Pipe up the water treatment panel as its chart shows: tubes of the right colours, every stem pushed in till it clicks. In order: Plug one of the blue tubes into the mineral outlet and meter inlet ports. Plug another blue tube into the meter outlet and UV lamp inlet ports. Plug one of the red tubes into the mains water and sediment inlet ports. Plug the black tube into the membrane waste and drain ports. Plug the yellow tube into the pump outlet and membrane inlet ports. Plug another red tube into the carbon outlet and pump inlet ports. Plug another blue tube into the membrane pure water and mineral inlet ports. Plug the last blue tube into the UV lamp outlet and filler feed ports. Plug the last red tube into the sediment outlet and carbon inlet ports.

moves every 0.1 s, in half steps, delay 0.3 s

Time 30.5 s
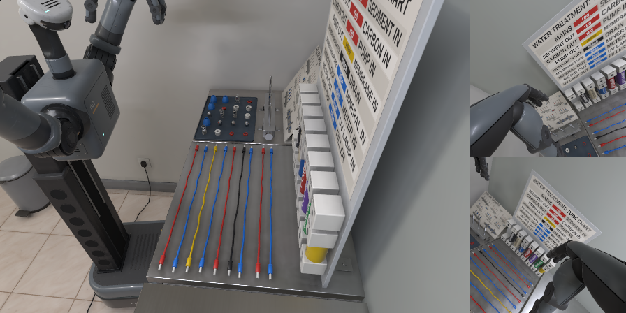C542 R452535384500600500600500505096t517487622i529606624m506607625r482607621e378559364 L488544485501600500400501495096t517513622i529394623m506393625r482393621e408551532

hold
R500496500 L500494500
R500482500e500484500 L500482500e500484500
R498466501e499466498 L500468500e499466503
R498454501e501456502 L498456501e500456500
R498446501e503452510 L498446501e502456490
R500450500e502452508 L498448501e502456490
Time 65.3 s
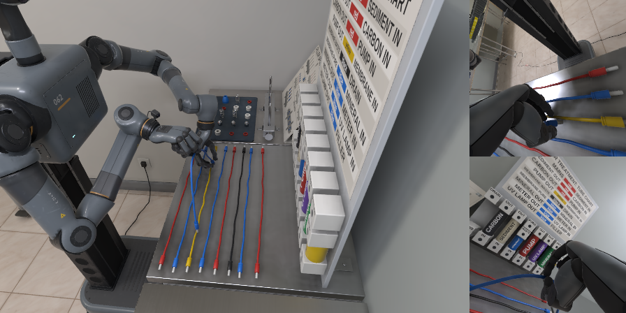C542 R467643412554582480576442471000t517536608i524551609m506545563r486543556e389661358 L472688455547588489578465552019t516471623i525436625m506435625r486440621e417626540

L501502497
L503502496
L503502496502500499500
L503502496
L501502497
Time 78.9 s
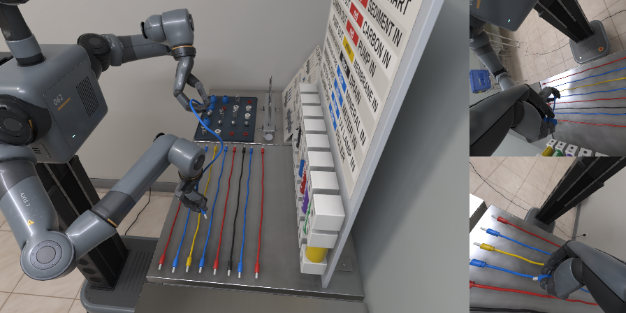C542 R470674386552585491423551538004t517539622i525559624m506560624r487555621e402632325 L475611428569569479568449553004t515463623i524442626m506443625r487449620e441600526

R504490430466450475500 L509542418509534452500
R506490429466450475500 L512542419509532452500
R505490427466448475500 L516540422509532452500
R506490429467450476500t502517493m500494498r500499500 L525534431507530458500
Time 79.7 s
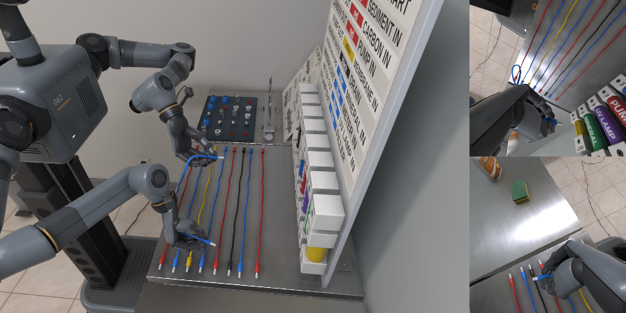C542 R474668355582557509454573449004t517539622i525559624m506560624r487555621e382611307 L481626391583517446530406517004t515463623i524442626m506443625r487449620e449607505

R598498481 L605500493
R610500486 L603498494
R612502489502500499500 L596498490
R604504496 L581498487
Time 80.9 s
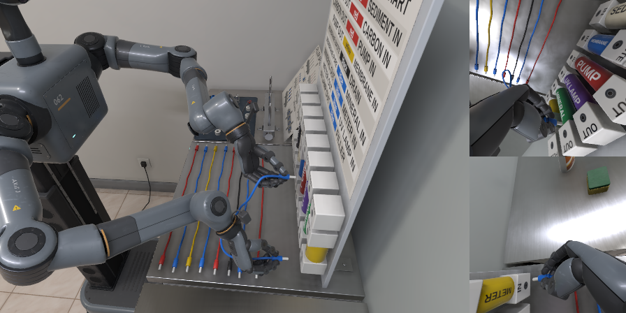C542 R520671344584549522480567428004t516539622i525559624m506560625r487554621e406615318 L525629374580510440521403512004t515463623i524442626m506443625r487449620e453601483

R508506507 L505498493
R500502504
Lm500506497
hold
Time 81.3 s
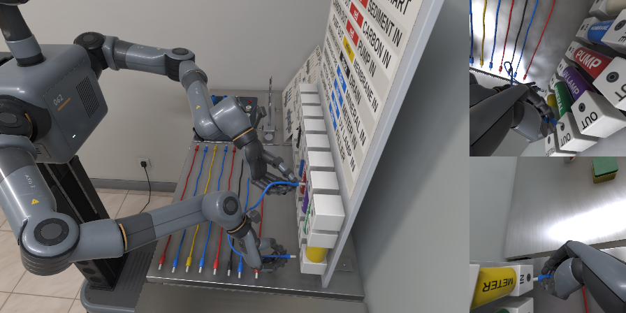C542 R526677348584549522479567429004t516539622i525559624m506560625r487554621e412616323 L529628369580510440521403512004t515463623i524442626m506443625r487449620e453600476

R500500500
hold
Lt503484495
hold
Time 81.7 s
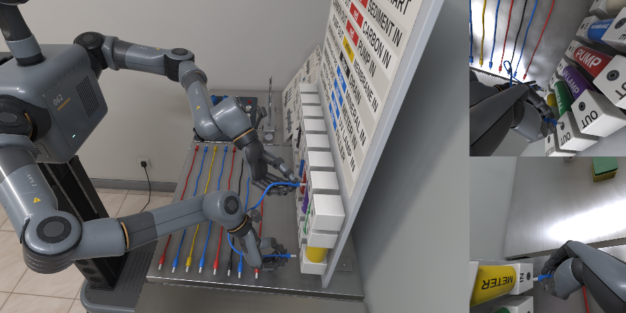C542 R526677349584549521479567429004t516539622i525559624m506560625r487554621e412616323 L529628368580510440521403512004t515464624i524442626m506443625r487449620e453600475

hold
hold
hold
hold
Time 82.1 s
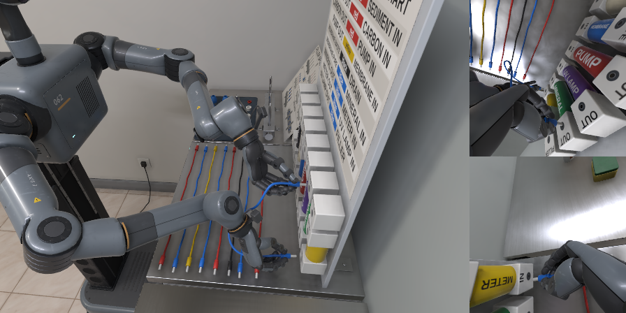C542 R526677349584549521479567429004t516539622i525559624m506560625r487554621e412616323 L529628368580510440521403512004t514464624i524443626m506443625r487449620e453600475

hold
hold
hold
R502500499498504496500 L500500496499500498500
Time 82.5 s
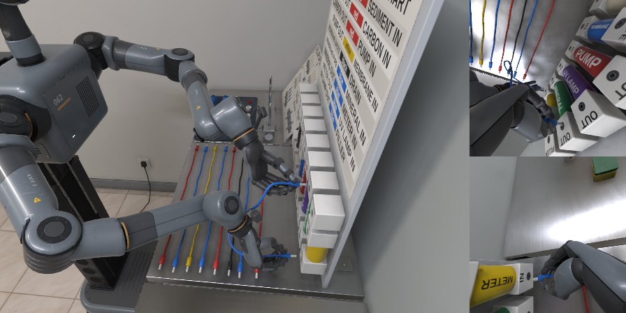C542 R526677349584549521479567429004t516539622i525559624m506560625r487554621e412616323 L529628368580510440521403512004t514464624i524443626m506443625r487449620e453600475

R505500497499510494500 L501500493
R509502495500514491500 L502500490
R512502496500514491500 L503500489499498498500
R511502499499508494500 L507502492
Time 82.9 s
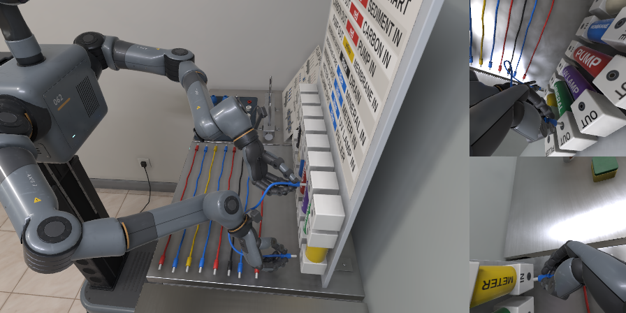C542 R526677348585548520479567429004t516539622i525559624m506560625r487554621e412616324 L529628368580509440520403512004t514464624i524443626m506443625r487449620e453600475

R511502499 L509502495
R509502500 L508500498
R509498500 L506498499t504482494i499513495
L506500499t504483495m500506498
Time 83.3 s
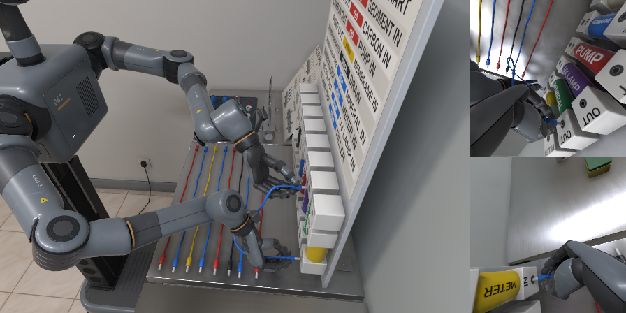C542 R529677347589543513477568430004t516539622i525559624m506560625r487554621e414619326 L530629366580508441519403513004t514464624i524443626m506443625r487449620e452600472

Lt504482494
Lt505480493i499514495m500507497
Lt505477492i499516494m500508497
Lt505476491
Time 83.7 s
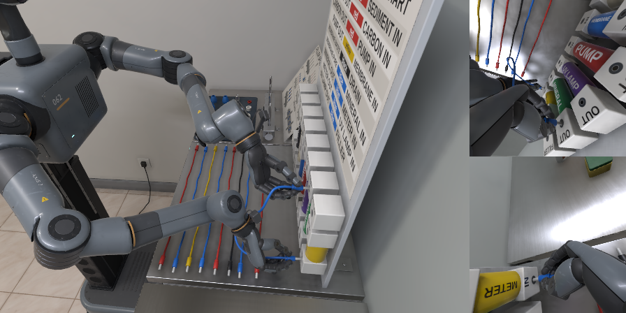C542 R529677347589543512477568430004t516539622i525559624m506561625r487554621e414619327 L531629365580508441519403513004t514464624i524443626m506443625r487449620e452600471

L504500500m500508496
Lt506473489i498519492m500509495r500501500
L509500500t507467485i498523490m500511494r500502499
L511500499t507467484
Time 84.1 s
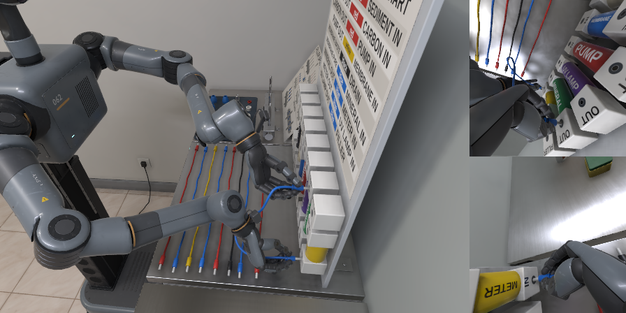C542 R529677347589543512477568430004t516539622i525559624m506561625r487554621e414619327 L531629366580508441519403513004t514463624i524443626m506444626r487449620e452600471

L512500498t507467484
L512500498
R509500500 L511500499
hold
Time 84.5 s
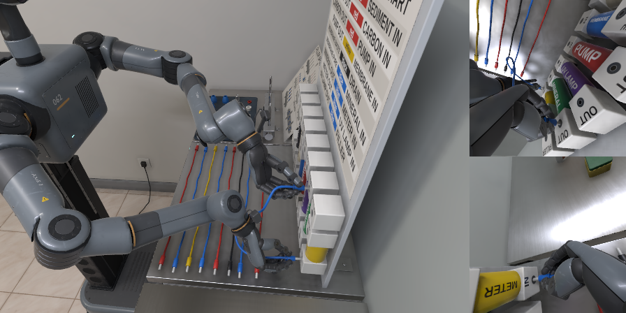C542 R529677347589543512477568430004t516539622i525559624m506561625r487554621e414619327 L532629366580508441519403513003t514463624i524443626m506444625r487450619e452600470

hold
hold
R504498500
R500498500502500499500
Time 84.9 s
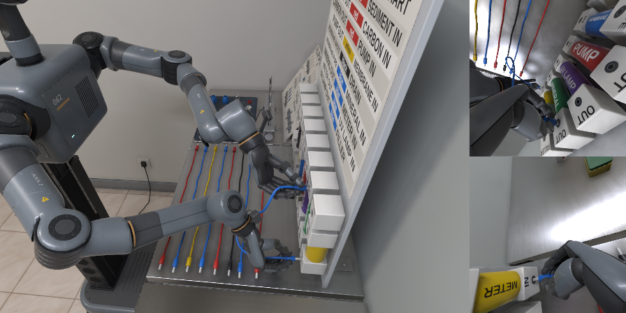C542 R529678347589543512477568430004t515540622i525559624m506561625r487554621e414619327 L533629366580508441520403513002t513462623i524442626m506444625r487450619e452600470

R491500500508502498500
R483500502514502497500
R482500500517502498500
R490498498517502498500
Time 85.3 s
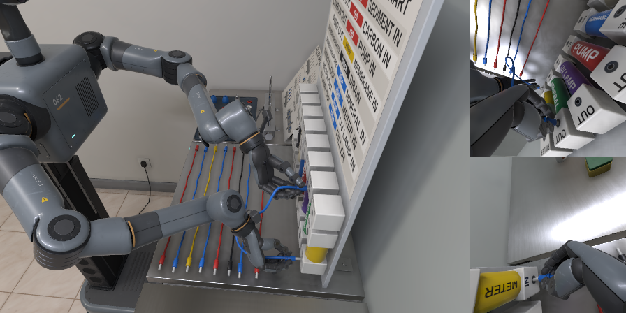C542 R529677347589543512477568431004t516539622i525559624m506561625r487554621e414619326 L533629366580509441520403513002t513462623i524442626m506444625r487450619e452600470

R497498499511502499500
hold
hold
R500500500
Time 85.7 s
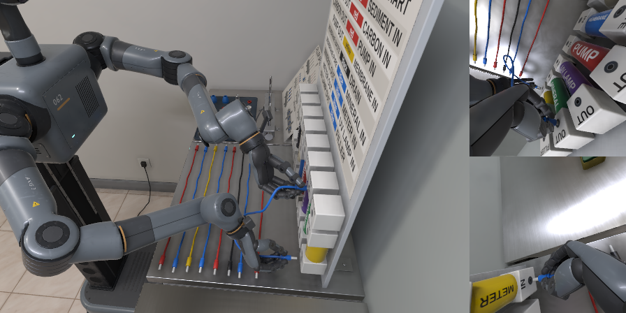C542 R526677347591539516477576439004t516539622i525559624m506561625r487554621e410619323 L533629366580508441520403513002t513462623i524442626m506443625r487450619e452600470

hold
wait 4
R504500500
R508502498501498502500
R512502498
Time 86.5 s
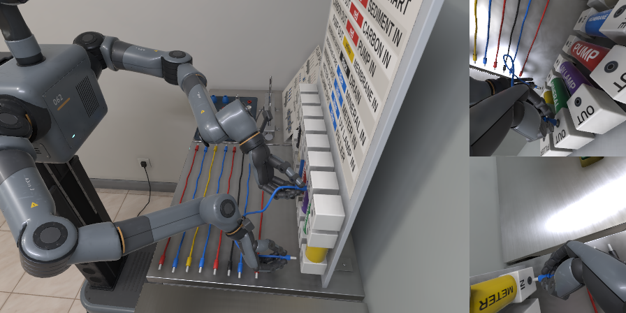C542 R526677347591539516477577441004t516539622i525559624m506561625r487554621e410619323 L533629366580508441520403513002t513462623i524442626m506443625r487450619e452600470

R515504499
R513504500
R512502501
R509500500
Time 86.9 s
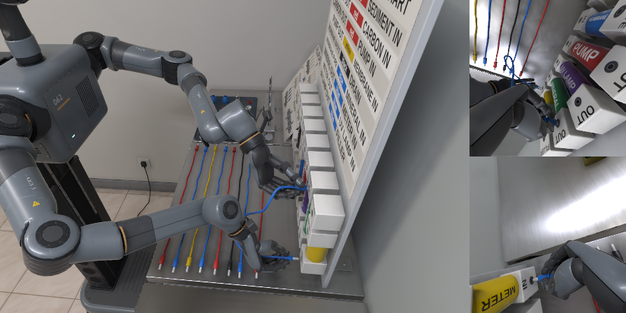C542 R527677347590540517477577441004t516539622i525559624m506561625r487554621e411619323 L533629366580508441520403513002t513462623i524442626m506443625r487450619e452600470

R506500499
hold
hold
R503500501
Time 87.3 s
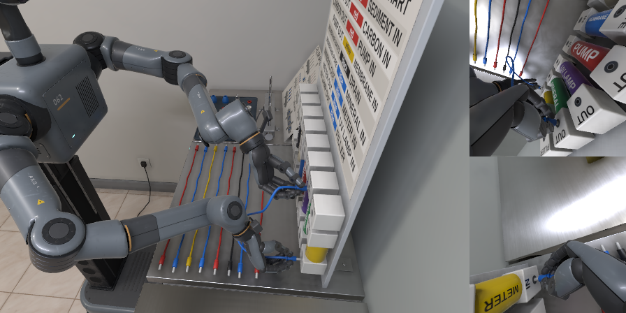C542 R530678347590540517477577441004t516540622i525559624m506561625r487554621e413619325 L533629366580508441520403513002t513462623i524442626m506443625r487450619e452600470

hold
hold
R506500499t504520492i499487495m500491496
R511500499t505526488i499484493m500490495
R512500501i499483493m500489495
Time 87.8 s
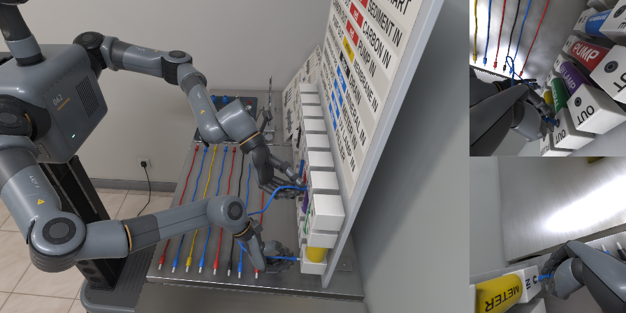C542 R530678347590540517477577441004t516540622i525559624m506561625r487554621e413619325 L533629366580508441520403513002t513462623i524442626m506443625r487450619e452600470

R512502501t505526487
hold
R504500500
hold
